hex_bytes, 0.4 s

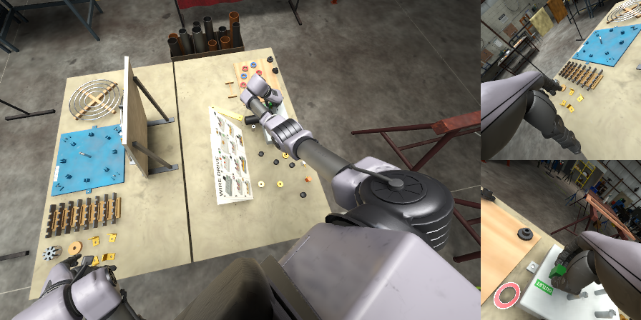R 175 761 588, 1 100 4, 97 -2 22, 20, tips 14 27 124, 22 62 125, 5 62 125, -12 42 56, -28 40 51. L -441 554 -147, 0 100 0, 99 0 -17, 96, tips 15 12 123, 26 -105 124, 5 -106 125, -16 -106 122, -40 -102 103. Base. Camera 842, 0 95 32, 100 0 0

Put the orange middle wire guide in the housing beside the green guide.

81180B5E580B7E77B9BBB80C80E8007FD81B80080081C8018027EA8638027EE84D800800800800800800000800800800800800800800800800800800800800800800800800800
